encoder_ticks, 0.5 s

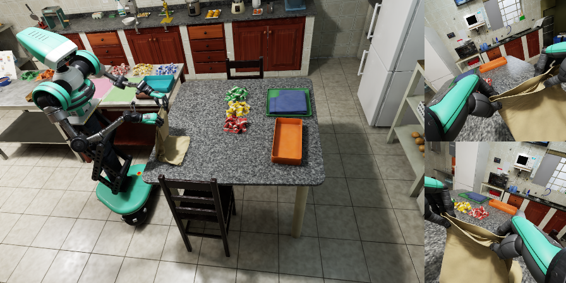R joints 18 18 -28 103 17 -51 37, 542 -35 1018, 25 43 -87, 95 5 30, 0, tips 13 40 124, 21 54 127, 4 57 125, -12 52 120, -28 51 110. L joints 19 31 -31 109 18 -52 45, 538 95 1030, 29 -34 -89, -95 1 -32, 0, tips 16 -37 125, 22 -51 126, 4 -49 125, -13 -46 122, -27 -49 110. Torso joints 403. Base. Camera 1241 -1361 2109, -20 71 -68, 98 15 -13
2253,2254,1724,3225,2241,1472,2464,0,13,40,124,21,54,127,4,57,125,-12,52,120,-28,51,110,2266,2402,1698,3293,2248,1461,2560,0,16,-37,125,22,-51,126,4,-49,125,-13,-46,122,-27,-49,110,403,0,0,2048

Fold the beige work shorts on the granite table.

2298,2255,1740,3293,2257,1377,2473,0,21,76,103,19,29,114,5,47,120,-12,51,119,-28,51,109,2316,2413,1719,3358,2285,1370,2562,0,20,-78,102,19,-28,114,5,-38,119,-13,-46,122,-27,-49,110,356,0,0,2048
